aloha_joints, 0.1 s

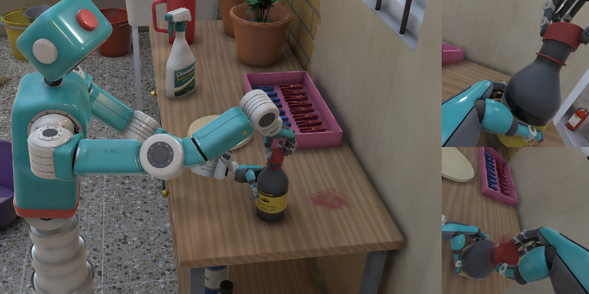R joints 95 19 -41 43 64 -84 -22, 508 -127 972, 0 0 -100, 79 62 0, 29, tips 10 11 82, 15 49 83, 3 50 83, -9 45 80, -18 46 72. L joints 57 -5 -55 59 -23 -26 139, 506 -121 868, 43 -87 -24, -90 -44 -5, 63, tips 11 6 82, 14 -67 83, 3 -66 84, -8 -65 81, -18 -62 71. Torso joints 272. Camera 221 -1114 1673, 14 82 -56, 99 -15 3
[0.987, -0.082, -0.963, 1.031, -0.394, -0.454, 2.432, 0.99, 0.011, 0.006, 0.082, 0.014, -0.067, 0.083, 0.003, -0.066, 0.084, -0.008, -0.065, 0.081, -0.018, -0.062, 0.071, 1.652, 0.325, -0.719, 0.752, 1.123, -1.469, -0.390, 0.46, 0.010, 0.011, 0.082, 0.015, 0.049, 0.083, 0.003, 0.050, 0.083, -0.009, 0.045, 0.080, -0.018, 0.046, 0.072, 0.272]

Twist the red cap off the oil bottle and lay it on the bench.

[0.983, -0.083, -0.961, 1.031, -0.403, -0.452, 2.434, 0.76, 0.007, -0.038, 0.078, 0.014, -0.048, 0.085, 0.003, -0.047, 0.082, -0.008, -0.057, 0.082, -0.018, -0.062, 0.072, 1.653, 0.325, -0.720, 0.752, 1.122, -1.470, -0.389, 0.22, 0.011, 0.026, 0.079, 0.014, 0.040, 0.081, 0.003, 0.045, 0.081, -0.009, 0.045, 0.080, -0.018, 0.045, 0.072, 0.272]
